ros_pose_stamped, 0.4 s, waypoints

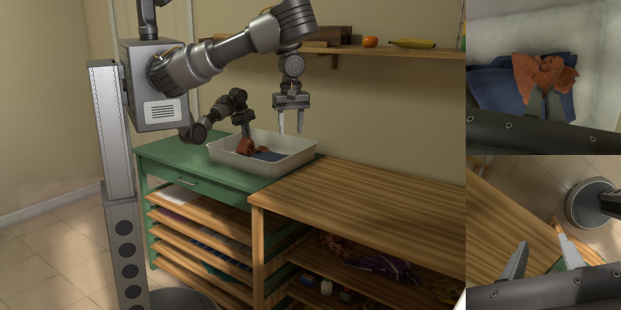R 432 -290 332, 0 0 -100, -98 22 0, 48. L 541 388 114, 21 2 -98, 97 11 21, 7. Base. Camera -150 -1420 704, 30 89 -34, 94 -33 -4
right_pose: {position: {x: 0.4324, y: -0.2899, z: 0.3323}, orientation: {x: -0.626, y: 0.779, z: -0.001, w: 0.001}}
right_gripper: {position: 0.0484}
left_pose: {position: {x: 0.5407, y: 0.3875, z: 0.1144}, orientation: {x: 0.664, y: 0.740, z: 0.078, w: 0.070}}
left_gripper: {position: 0.0067}
base: {forward: 0.0000, left: 0.0000, turn_left: 0.000}

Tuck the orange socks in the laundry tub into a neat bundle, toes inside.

right_pose: {position: {x: 0.4325, y: -0.2898, z: 0.3324}, orientation: {x: -0.626, y: 0.779, z: -0.001, w: 0.001}}
left_pose: {position: {x: 0.5545, y: 0.3890, z: 0.1081}, orientation: {x: 0.676, y: 0.733, z: 0.055, w: 0.053}}
left_gripper: {position: 0.0077}
